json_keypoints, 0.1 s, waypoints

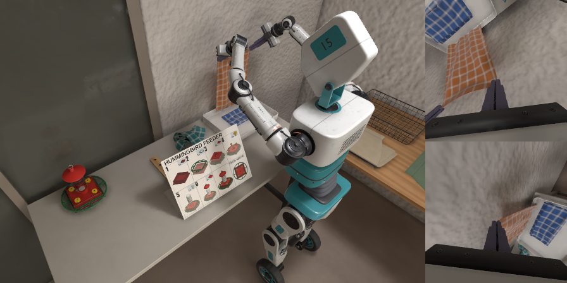R 738 -265 399, 67 28 -69, -72 1 -69, 2. L 742 -12 408, 73 -19 -66, 39 91 17, 2. Base. Camera -314 923 1120, 56 -46 -69, -64 -77 0
{"right": {"points": [658.4, -299.2, 481.2, 746.2, -265.3, 406.0, 730.6, -265.0, 391.0]}, "left": {"points": [654.0, 10.4, 486.9, 745.7, -2.1, 409.7, 737.4, -21.6, 406.0]}, "base": [0.0, 0.0, 0.000]}

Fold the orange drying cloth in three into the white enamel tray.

{"right": {"points": [658.3, -299.2, 480.2, 745.6, -265.3, 404.5, 731.2, -265.0, 390.6]}, "left": {"points": [654.1, 10.2, 483.1, 745.4, -2.8, 405.6, 737.6, -20.9, 402.2]}}
